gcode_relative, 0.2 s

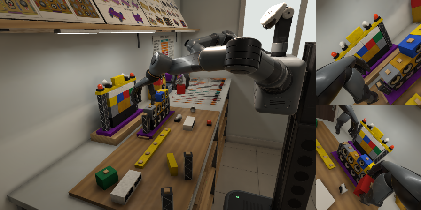R 521 13 218, 0 -1 -100, 95 31 0, 45, tips 17 15 124, 26 76 125, 6 77 125, -15 77 121. L 622 278 209, 1 0 -100, -99 13 -1, 63, tips 17 -7 124, 27 -86 125, 6 -86 125, -16 -87 121. Base. Camera 197 1074 508, 39 -86 -34, -92 -39 -5

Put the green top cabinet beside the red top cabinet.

T1 G91 G1 X26.0 Y39.2 Z25.3 A0.5 B-0.1 C-4.5 S29.9
T2 G91 G1 X-2.9 Y54.1 Z-13.7 A0.1 B0.3 C-1.9 S63.8
